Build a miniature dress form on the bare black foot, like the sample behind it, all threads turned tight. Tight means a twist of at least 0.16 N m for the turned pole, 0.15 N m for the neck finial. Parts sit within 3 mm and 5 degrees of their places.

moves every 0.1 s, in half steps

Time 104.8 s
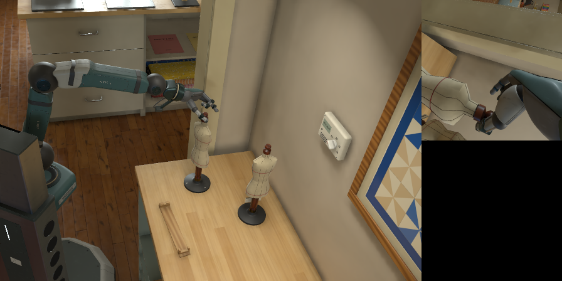C539 R524742585577550460546500589047t510499623i515579625m506544574e387702560

R465502521500496500500t507523500
R461502519500496500500t510529500
R460506510t511530499
R460506496t509522498
R463496476502504500500t501498500
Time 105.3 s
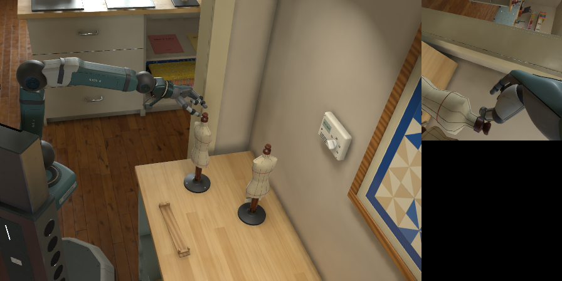C539 R514742590578550463543500590020t519527623i515579625m506544574e378701558

R478492458500508500500t497489501
R519492452500510500500t496488501
R553492457500510502500
R571494468500510502500
R573498482t500498500
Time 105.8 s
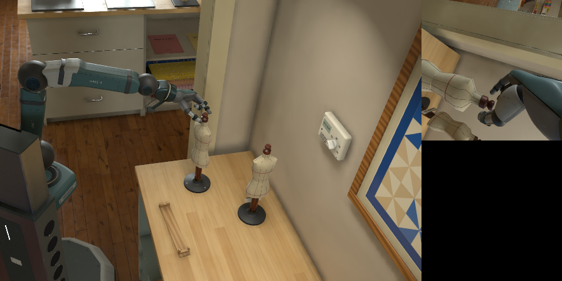C539 R520740579575551457550500587031t515515624i515579625m506544574e382701559

R560506515500500498500
R541512540500494498500
R504508539500492498500
R478508529t500508501
R468508528498494500500t501512501
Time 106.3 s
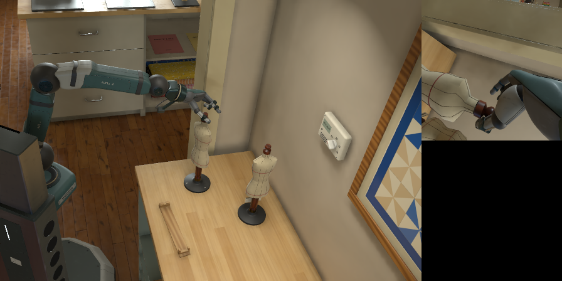C539 R526741584576550459547499588044t513502624i515579625m506544574e389702560

R464506525498494502500t503517501
R465502521500496500500t506524501
R461500519500496500500t510529500
R460504508t511530499
R460506494t509522498
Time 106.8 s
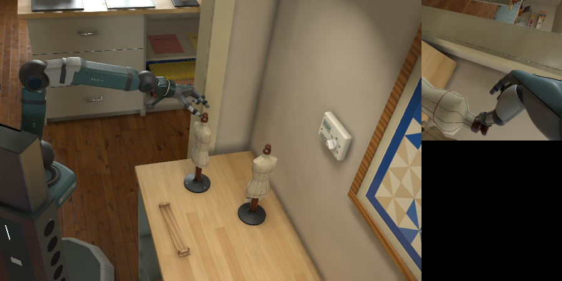C539 R516742590578550463543500590026t516521624i515579625m506544574e380701559

R463496476500504500500t501499500
R478492458500508500500t497490501
R519492452500510500500t497488501
R553492457500512500500
R571496468500510502500
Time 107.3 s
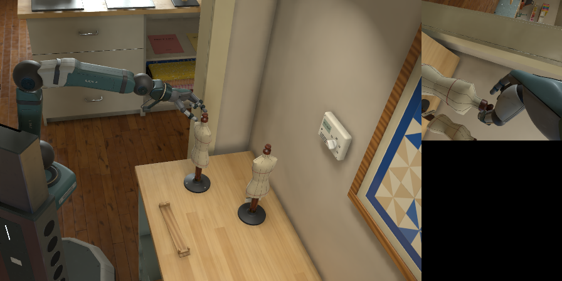C539 R516740580576550458549500587030t516516624i515579625m506544574e379701558

R573498482t499498500
R560504517500498498500
R540512544500494498500
R506510541500494498500
R482508528500494500500t501509501
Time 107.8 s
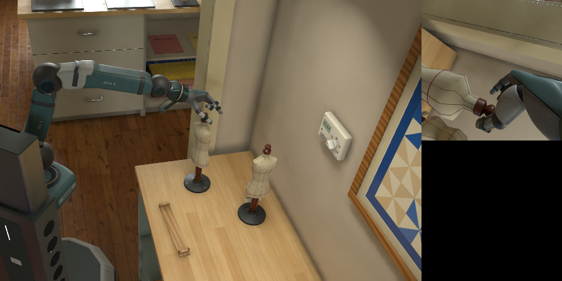C539 R528741583576550459548499588043t513503624i515579625m506544574e391703561

R485508520t503514501
R498506512t504518501
Rt504524500
Rt505528500
R508506503t505531499
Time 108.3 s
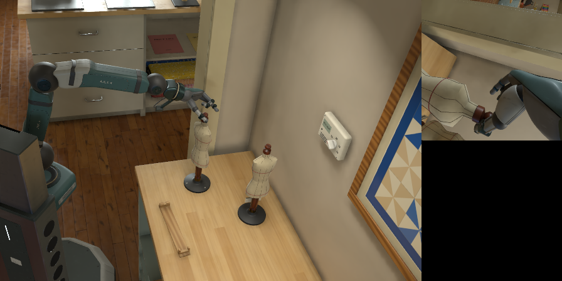C539 R525742585577550460547500588049t513498623i515579625m506544574e389702561

Rt506534498
R507506505t506536497
R505506507t507538497
R490506515500498500500t507538496
R474504525500496500500t508538496
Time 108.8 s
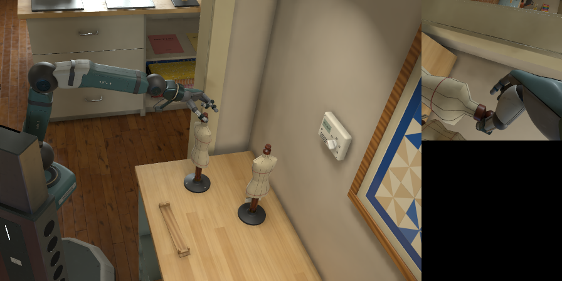C539 R525742585577550460546500589044t510502623i515579625m506544574e387702560

R466502527498494500500t510540496
R460502529498496500500t514543495
R459506516500496502500t513544495
R464508497t509525495
R462496472502504500500t498486503
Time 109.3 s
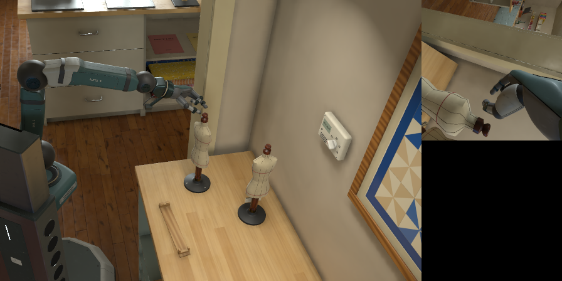C539 R514743590578550463542501591005t521541620i515579625m506544574e378701558

R476490458502508500500t494475505
R519492454500510500500t494477503
R555492456500510500500t497487501
R571494468500510500500
R573500482
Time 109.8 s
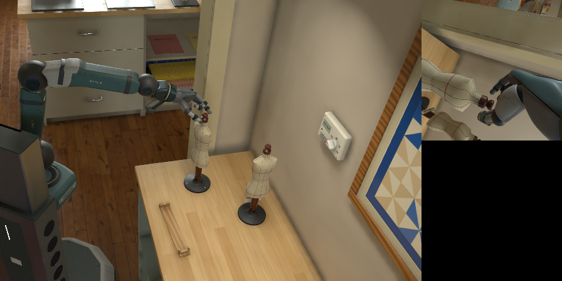C539 R521740579575550457550500587031t515515624i515579625m506544574e382701559

R560506515500498500500
R538510542500494500500
R504510539500492498500
R479508531t500509500
R468508528498494500500t502515500
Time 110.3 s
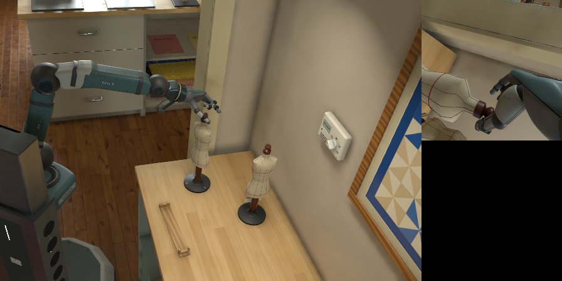C539 R526742584577550459547499588046t512501624i515579625m506544574e389702560

R464506523t503519500
R465502521500496500500t506524500
R461502521500496500500t510528500
R460504510t510530499
R460506494
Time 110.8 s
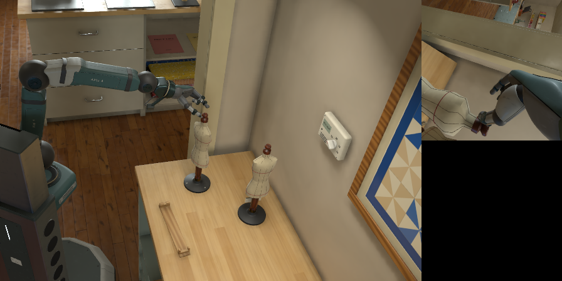C539 R516742590579550463543500590025t516521624i515579625m506544574e380701559

R461496474500502500500t500497500
R478492458500508500500t497489501
R519492454500510502500t497488501
R555492458500510502500
R573496468500510500500
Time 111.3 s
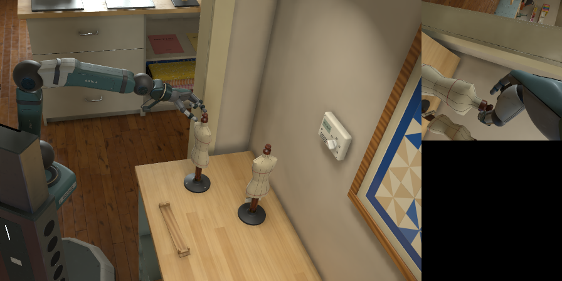C539 R516741580576550458548500587031t515515624i515579625m506544574e379701558

R573500482
R559504515500500500500
R540510542500494500500
R504510539500494498500
R478508529500494498500t501508501
